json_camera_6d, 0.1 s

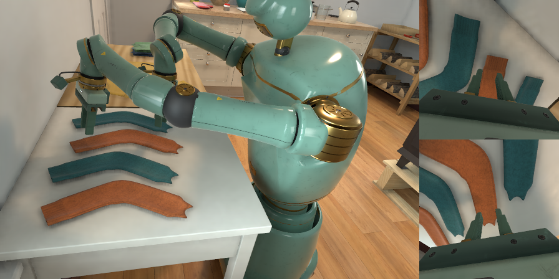R -149 -59 841, -16 87 48, 25 -43 87, 30. L -343 -35 767, -28 87 41, -59 -50 64, 30. Base. Camera 1280, 12 -83 -54
{"right": {"position": [-0.149, -0.059, 0.841], "rotation": [-0.956, -0.254, 0.147, 0.249, -0.432, 0.867], "gripper": 0.030}, "left": {"position": [-0.343, -0.035, 0.767], "rotation": [-0.758, 0.066, -0.649, -0.589, -0.495, 0.638], "gripper": 0.030}, "base": [0.000, 0.000, 0.000]}

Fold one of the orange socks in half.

{"right": {"position": [-0.150, -0.042, 0.830], "rotation": [-0.940, -0.273, 0.204, 0.316, -0.473, 0.822], "gripper": 0.030}, "left": {"position": [-0.339, -0.046, 0.791], "rotation": [-0.745, 0.068, -0.663, -0.603, -0.493, 0.627], "gripper": 0.030}, "base": [0.000, 0.000, 0.000]}
